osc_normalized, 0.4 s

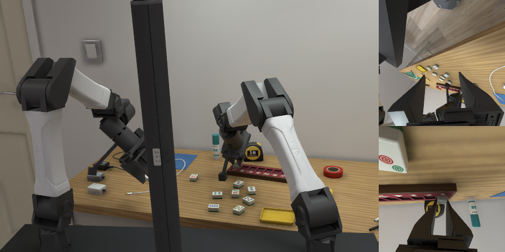R 622 -94 34, 74 -15 -66, 30 95 12, 21. L 329 142 114, 5 -66 -75, 68 57 -46, 75. Camera -769 -184 634, 94 16 -31, 15 -99 -6

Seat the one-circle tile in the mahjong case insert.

[0.033, 0.013, -0.009, -0.131, 0.232, -0.012, 0.71, 0.000, 0.000, 0.000, 0.000, 0.000, 0.000, -1.00]
